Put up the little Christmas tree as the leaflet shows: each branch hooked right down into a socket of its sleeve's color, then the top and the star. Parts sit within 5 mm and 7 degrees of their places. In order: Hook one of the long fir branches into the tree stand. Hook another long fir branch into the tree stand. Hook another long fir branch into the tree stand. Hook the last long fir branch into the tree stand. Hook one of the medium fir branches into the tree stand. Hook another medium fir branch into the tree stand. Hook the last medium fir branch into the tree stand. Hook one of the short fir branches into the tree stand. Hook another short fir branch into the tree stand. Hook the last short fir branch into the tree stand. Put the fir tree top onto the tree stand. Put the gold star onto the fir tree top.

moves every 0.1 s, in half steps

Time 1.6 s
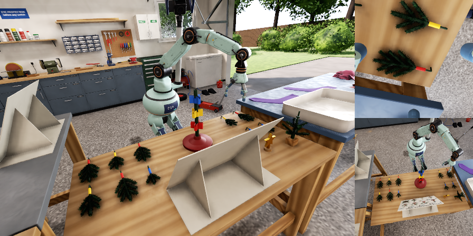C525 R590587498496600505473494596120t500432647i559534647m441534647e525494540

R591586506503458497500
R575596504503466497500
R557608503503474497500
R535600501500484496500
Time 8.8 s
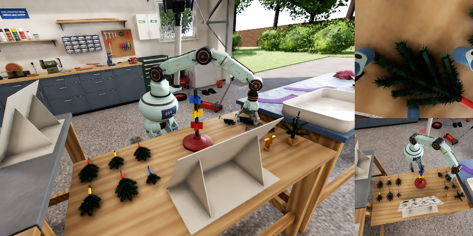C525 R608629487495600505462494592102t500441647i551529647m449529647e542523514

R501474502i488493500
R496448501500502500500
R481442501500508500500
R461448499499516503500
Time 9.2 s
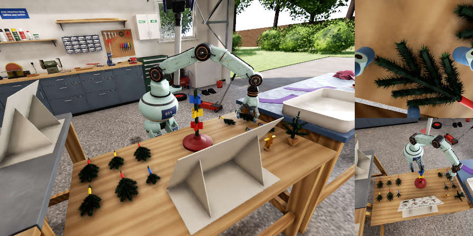C525 R606620487496600505464494593102t500441647i551529647m449529647e539516515

R429454496497530503500
R400460493497544503500
R384464491498552505500
R382468491498552505500
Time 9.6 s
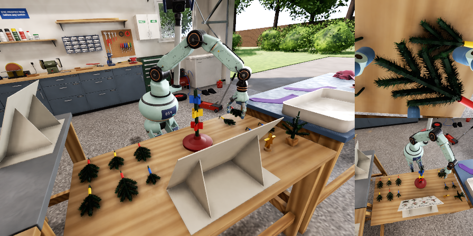C525 R586611485495600504494496600102t500441647i551529647m449529647e527497515

R380472492498554505500
R379472493498554505500
R380472490498554505500
R381474490498554505500
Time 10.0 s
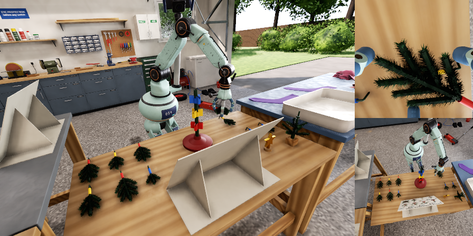C525 R560605483495600504534498594102t500441647i551529647m449529647e512482515

R381476488498556505500
R380476486498556505500
R379474484497556508500
R380474481497556508500
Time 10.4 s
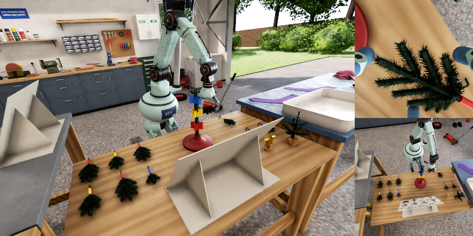C525 R537600480495600504566500576102t500441647i551529647m449529647e497472518

R381476479496556506500
R383476476496558506500
R385474471496558506500
R386474464496560506500
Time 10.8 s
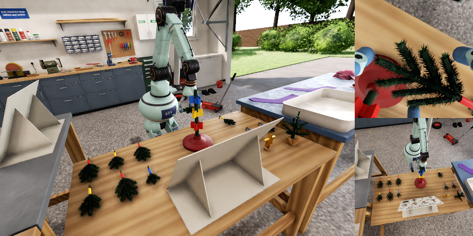C525 R508594474493600504593505536102t500441647i551529647m449529647e485466522

R388476452496562506500
R394476446496560506500
R404478438494560507500
R422482434494556507500
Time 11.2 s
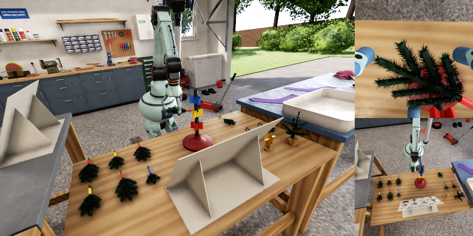C525 R488589465493600504600507496102t500441647i551529647m449529647e478465521

R455492443497542503500
R488502455497528503500
R500504474
hold
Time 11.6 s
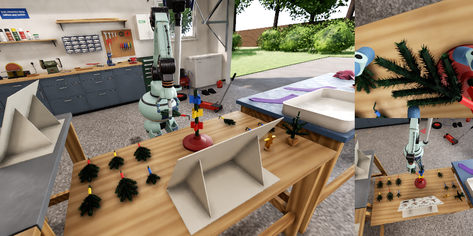C525 R480588453492600504594509468102t500441647i551529647m449529647e477467515

hold
hold
R507502495
R514504492
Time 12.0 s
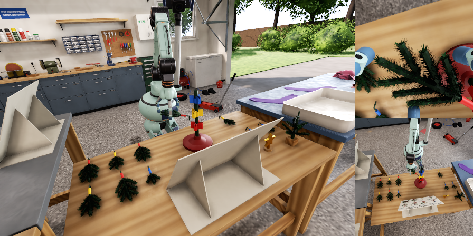C525 R480588453491600504594509468102t500441647i551529647m449529647e477467515

R518506491
R519506493
R515508494
R511510496
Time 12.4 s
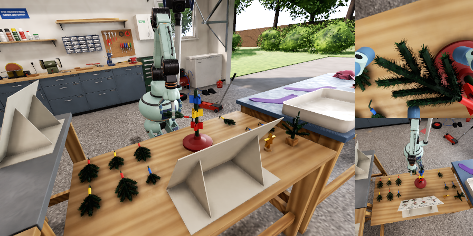C525 R484590451491600504594510468102t500441647i551529647m449529647e479469513

R506510498
R502512499
R500512500
R500512500
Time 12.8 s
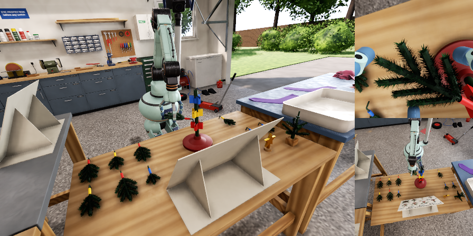C525 R485592451491600503594509468102t500441647i551529647m449529647e479470511

hold
hold
R498500501
hold
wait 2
